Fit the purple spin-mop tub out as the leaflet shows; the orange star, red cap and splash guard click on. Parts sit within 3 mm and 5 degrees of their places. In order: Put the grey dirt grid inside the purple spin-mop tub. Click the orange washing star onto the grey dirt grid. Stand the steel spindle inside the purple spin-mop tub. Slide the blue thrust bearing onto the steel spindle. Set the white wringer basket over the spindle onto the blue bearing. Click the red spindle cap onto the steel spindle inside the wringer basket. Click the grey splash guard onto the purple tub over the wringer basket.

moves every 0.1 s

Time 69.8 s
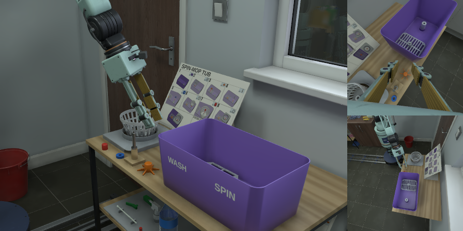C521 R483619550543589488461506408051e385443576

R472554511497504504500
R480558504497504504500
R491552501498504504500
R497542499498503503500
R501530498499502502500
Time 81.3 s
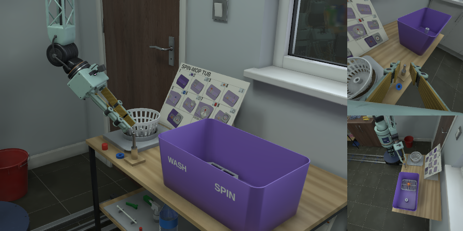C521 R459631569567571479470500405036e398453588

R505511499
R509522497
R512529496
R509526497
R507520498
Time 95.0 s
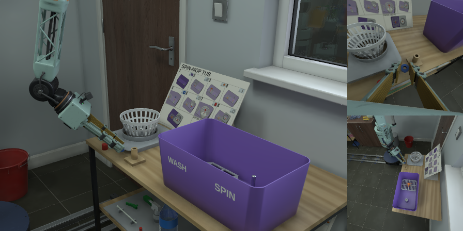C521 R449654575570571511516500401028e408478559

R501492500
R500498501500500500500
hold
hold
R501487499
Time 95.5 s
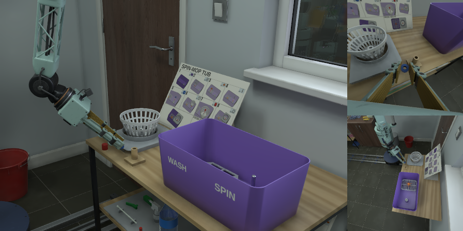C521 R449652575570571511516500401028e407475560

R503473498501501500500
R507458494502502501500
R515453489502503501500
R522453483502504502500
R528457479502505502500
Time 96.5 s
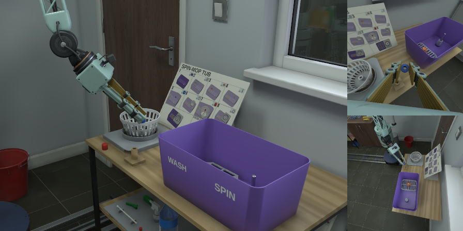C521 R474617556567574506500507400028e381443566

R543485467500509502500
R544488467500510502500
R544490466499510501500
R545493467499511501500
R545494467499511501500
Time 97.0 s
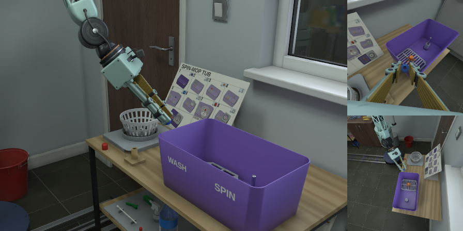C521 R497611539563577496484508402028e384446565

R546495467498511501500
R546496466498512500500
R546497467497512500500
R547496466497511499500
R550495464497511499500
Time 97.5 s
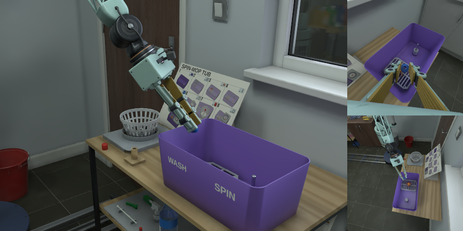C521 R519610522559579482464505407028e394456565

R551496461497511498500
R553497458496511497500
R553500458495510496500
R551505460495510496500
R550510463495509495500
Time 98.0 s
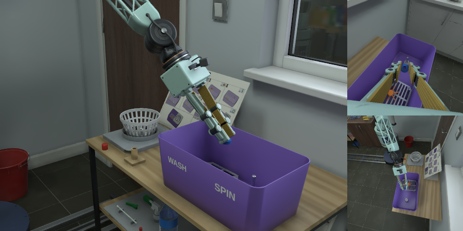C521 R542611504556576468448502415028e407474562

R545520468495507495500
R540528473496506496500
R529531482497505497500
R518528489498503497500
R508521495498501497500
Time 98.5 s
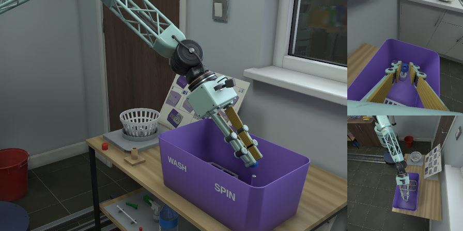C521 R559623492555573459439501421028e419498559

R503517499499500499500
R501512501
hold
hold
hold
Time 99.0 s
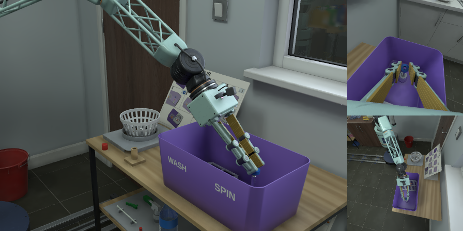C521 R560628491555572458439500421028e420501558

hold
R500505501
R500509501
R500511501
R500511500
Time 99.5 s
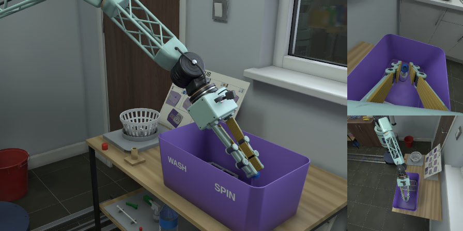C521 R560631492555572458439500421028e421503558

R500512500
R499515500
R500516500
R500516500
R500519500
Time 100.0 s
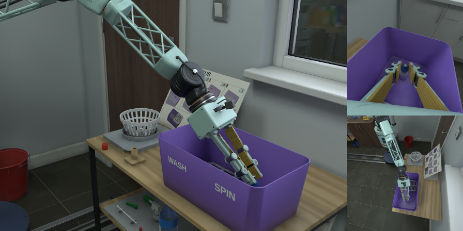C521 R559639492555572458439500421028e422508558

R500520500
R501517500
R501512501
R500506501
R500502500
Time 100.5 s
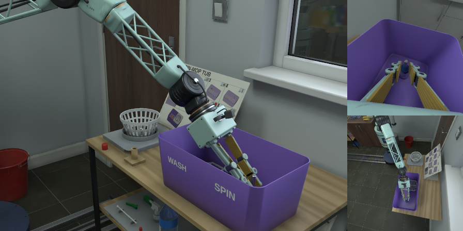C521 R560646492555572458439500421028e424513557

hold
hold
R500501500500500500517
hold
hold
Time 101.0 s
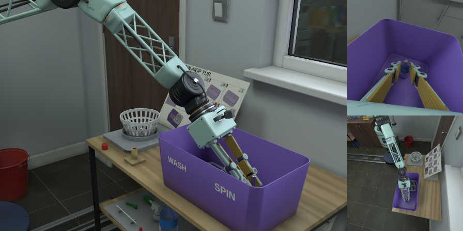C521 R560646492555572458439500421038e424513557

hold
hold
hold
R497493502
R493480507
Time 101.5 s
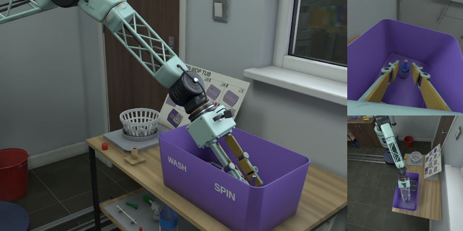C521 R559644492556572458439500421046e424512557

R486466515501498501500
R479460523502496503500
R472462531503495504500
R468467538503494505500
R466473542504494505500
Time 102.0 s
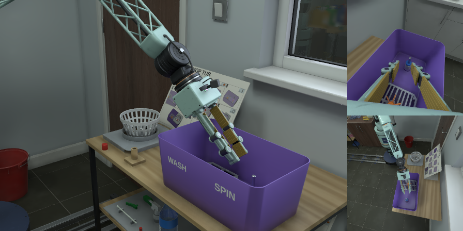C521 R549627505557574464445501416046e415488563

R464479544505493505500
R463484547505492505540
R462488549505491505540
R463492549505490504540
R464495547505490502540
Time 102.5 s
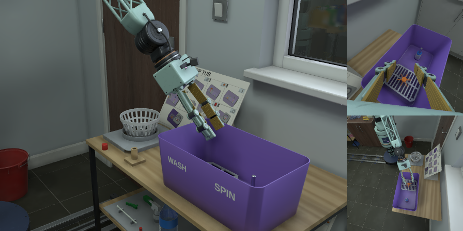C521 R532615529557579478460504409077e404467570

R464499547504490502540
R464502547504490501540
R464503547503491500540
R463504549503490498540
R462503553502490497540
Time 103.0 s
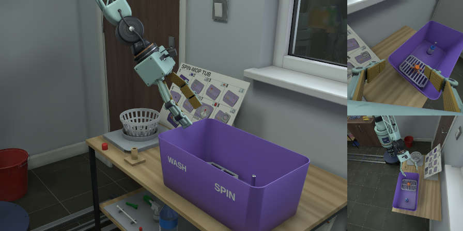C521 R516613552561578491476508403149e396454576

R463503553502490497534
R466502553501490497500
R466503553501490497500
R467502552500491497500
R468503551500492498500
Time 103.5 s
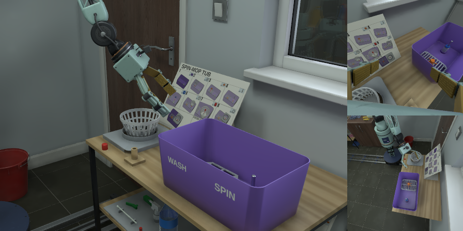C521 R498614578568574500491508401176e390446586

R468504551499493498500
R468505551498494498500
R468507550498494499500
R469510549498495499500
R469513548499495500500
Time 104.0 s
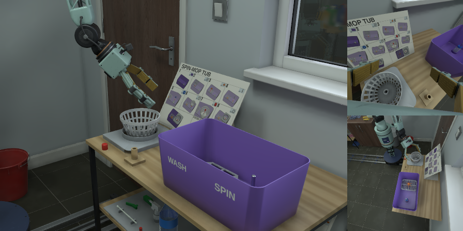C521 R481617604570571503500504400176e390443601

R470519547499495500500
R472525544498496500500
R478530536498497500500
R484531526499497500500
R491527513500498500500
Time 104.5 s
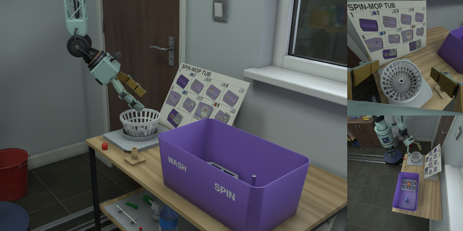C521 R470629621571571504505501400176e398452617

R496521506500499500500
R499511502
hold
R499500499
hold
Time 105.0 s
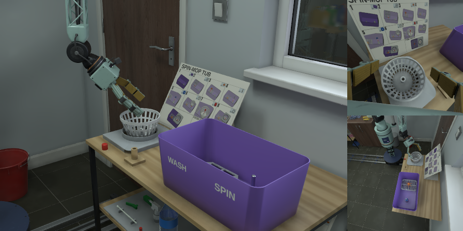C521 R469635623571570504506501400176e402457619

hold
hold
hold
R500499500
hold
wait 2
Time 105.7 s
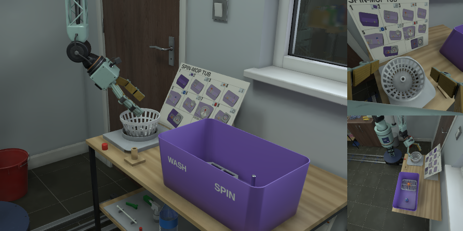C521 R469634623571571505506501400176e402457618

R500510500
R500520500
R501526500
R500523500
R500518500
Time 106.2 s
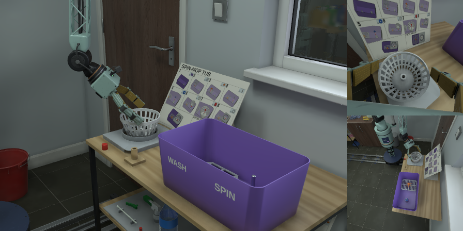C521 R469644623571571505506501400176e408465619

R501513500
R500507500
hold
hold
R500500500499500500460
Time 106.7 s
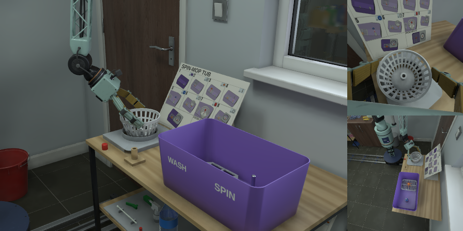C521 R469647623571571504506501400176e411469619

R500500500499500500460
R500500501500500500460
R500500500500500500460
R500500500500500500490
R500500500500500500490
R500499500500500500490
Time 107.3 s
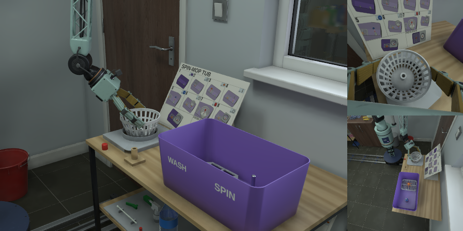C521 R469647623571571504506500400168e411469620

R500492500
R500483500
R500475500
R500472500500500501500
R500476500
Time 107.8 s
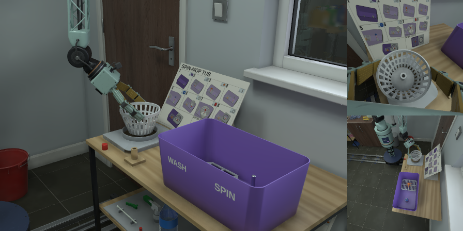C521 R469638623571571504506500400168e404460619

R500482500
R500491500
hold
hold
hold
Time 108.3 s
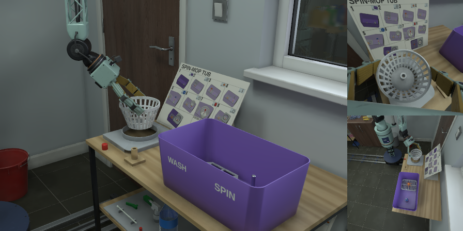C521 R469633623570571504506500400168e400455619

hold
R501486499
R503472497499501500500
R506459490498502501500
R512455483497503501500
